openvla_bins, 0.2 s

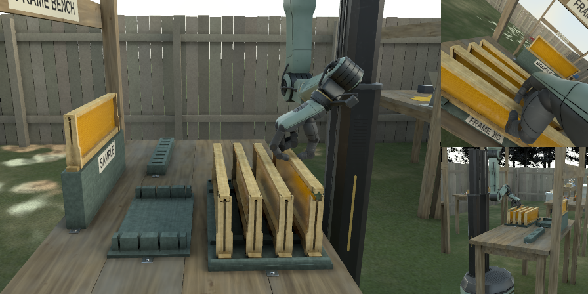R 189 37 1013, -4 97 25, -100 -3 -5, 9, tips 22 36 129, 24 74 131, 8 54 76, -13 52 67. Base. Camera 440, 0 -97 -26

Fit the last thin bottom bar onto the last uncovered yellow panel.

128 134 129 128 128 128 0 128 128 128 128 128 128 128 128 128 128 128 128 128 128 128
